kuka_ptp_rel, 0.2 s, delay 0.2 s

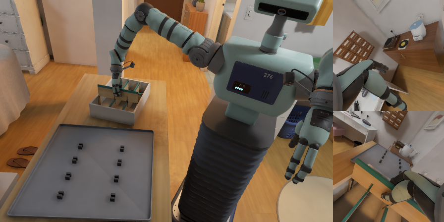R joints -13 115 -75 87 24 70 28, 116 -609 121, -4 23 -97, 96 27 2, 0, tips 13 33 105, 19 45 105, 3 46 105. L joints 110 61 -76 105 112 -98 100, 497 117 443, 0 0 -100, -100 0 0, 81, tips 13 10 103, 18 -89 104, 3 -90 105. Torso joints 329. Base. Camera 892 -13 749, -75 -30 -59, -45 88 12

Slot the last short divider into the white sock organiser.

R: PTP_REL {A1 0.10, A2 -0.38, A3 0.07, A4 0.40, A5 0.82, A6 -1.38, A7 -0.65}
R: GRIP(0.0)
